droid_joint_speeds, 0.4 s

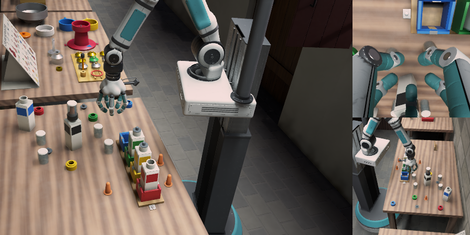R joints -7 20 132 1 28 -46, 436 47 183, -1 1 -100, 62 78 0, 42, tips 0 -29 147, 28 -9 146, 17 23 146, -17 24 146, -28 -9 146. Torso joints 771. Base. Camera 395 1407 1093, -14 -81 -56, -99 9 11

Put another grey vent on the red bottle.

[0.58, 0.43, -0.46, 0.00, 0.03, -0.58, 0.73, 0.000, 0.000, 0.000, 0.000, 0.000, 0.000, 0.000, 0.000, 0.000, 0.000, 0.000, 0.000, 0.000, 0.000, 0.000, 0.000, 0.000, 0.000, 0.000]
